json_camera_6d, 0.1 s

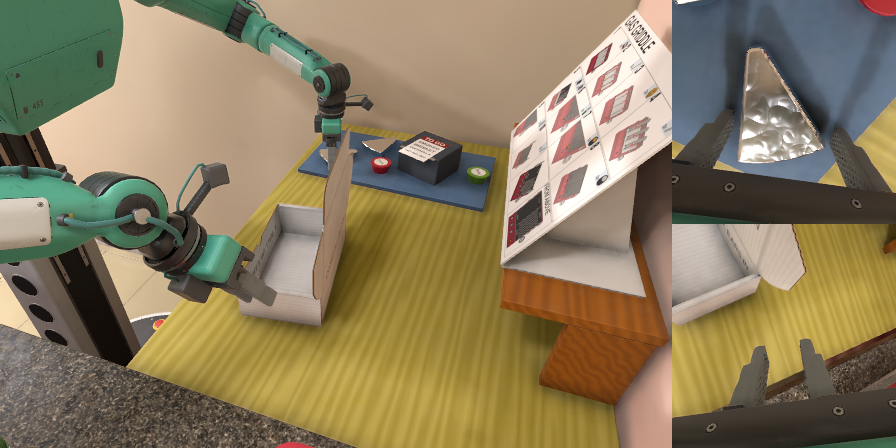R -105 91 583, 52 51 69, 80 1 -61, 30. L -10 -181 1199, 1 79 61, -1 61 -79, 91. Base. Camera 617, 0 -79 -61
{"right": {"position": [-0.105, 0.091, 0.583], "rotation": [0.312, -0.861, 0.403, 0.796, 0.005, -0.605], "gripper": 0.030}, "left": {"position": [-0.010, -0.181, 1.199], "rotation": [1.000, 0.003, -0.012, -0.011, 0.610, -0.793], "gripper": 0.091}, "base": [0.000, 0.000, 0.000]}

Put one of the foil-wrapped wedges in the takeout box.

{"right": {"position": [-0.105, 0.092, 0.583], "rotation": [0.312, -0.861, 0.403, 0.796, 0.005, -0.605], "gripper": 0.030}, "left": {"position": [-0.009, -0.181, 1.199], "rotation": [1.000, 0.003, -0.012, -0.011, 0.610, -0.793], "gripper": 0.088}, "base": [0.000, 0.000, 0.000]}
